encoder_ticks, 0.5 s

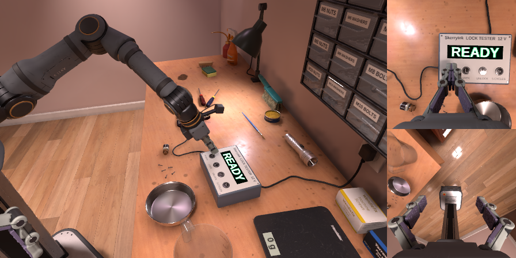R joints 112 -20 4 8 -114 22, 606 3 1124, 0 0 -100, 0 -100 0, 106. L joints -30 121 91 92 -48 73, 517 574 880, 24 35 -90, 82 -57 0, 0. Torso joints 596. Camera 871 78 1411, -53 61 -59, 78 62 -7
3320,1815,2091,2140,751,2303,106,1710,3427,3083,3100,1497,2878,0,596

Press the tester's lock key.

3322,1814,2088,2141,752,2304,106,1612,3556,3041,3224,1576,2887,0,596
